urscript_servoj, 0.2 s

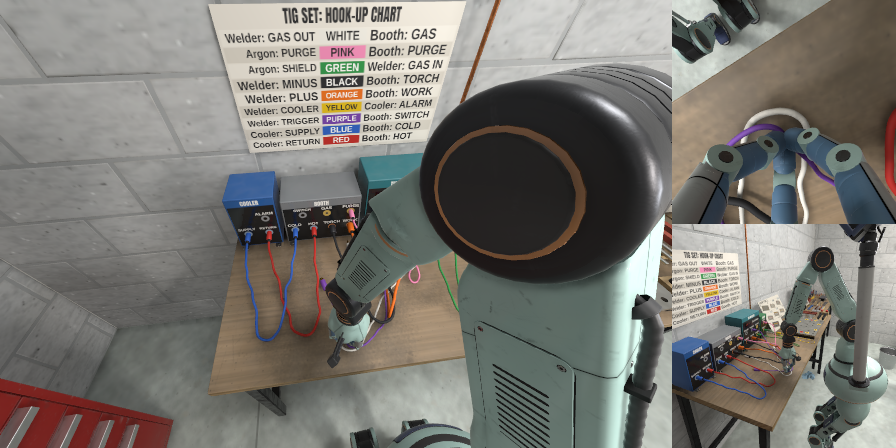R joints -26 18 139 -13 16 8, 271 139 32, 1 0 -100, 87 50 1, 0, tips 0 -5 148, 7 3 149, -5 4 149. Torso joints 283. Base. Head -8 46. Camera 52 199 685, 69 -10 -72, -14 -99 0
servoj([-0.4496, 0.3089, 2.4287, -0.2192, 0.2861, 0.1380])
rq_move(255)
set_thumb([0.000, -0.005, 0.148])
set_index([0.007, 0.003, 0.149])
set_middle([-0.005, 0.004, 0.149])
set_torso([0.283])
set_base([0.000, 0.000, 0.0000])
set_head([-0.1376, 0.8033])

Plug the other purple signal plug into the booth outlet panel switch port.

servoj([-0.4198, 0.2826, 2.4897, -0.2357, 0.2505, 0.1275])
rq_move(248)
set_thumb([0.000, 0.008, 0.141])
set_index([-0.008, -0.005, 0.139])
set_middle([0.011, -0.006, 0.138])
set_base([0.000, 0.000, 0.0001])
